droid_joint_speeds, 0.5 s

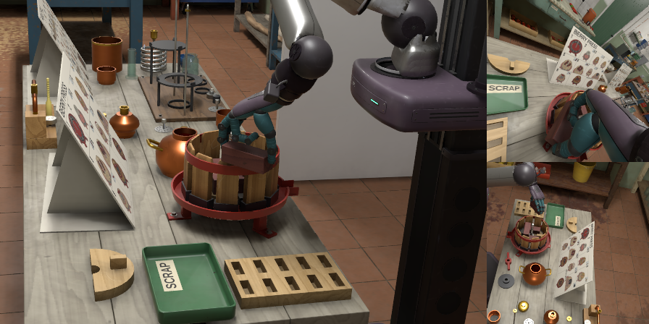R joints 15 64 70 116 85 -91 -42, 437 154 209, -6 -5 -100, 75 -67 -1, 56, tips 14 -1 124, 19 32 78, 2 107 126, -13 114 119, -29 107 101. Torso joints 772. Base. Camera 832 1543 799, -25 -89 -39, -97 24 6

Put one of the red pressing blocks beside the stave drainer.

[-0.34, 0.29, -0.34, 0.00, -0.75, 0.43, -0.38, 0.57, 0.000, 0.000, 0.000, 0.000, 0.000, 0.000, 0.000, 0.000, 0.000, 0.000, 0.000, 0.000, 0.000, 0.000, 0.000, -0.001, 0.000, 0.000, 0.000]
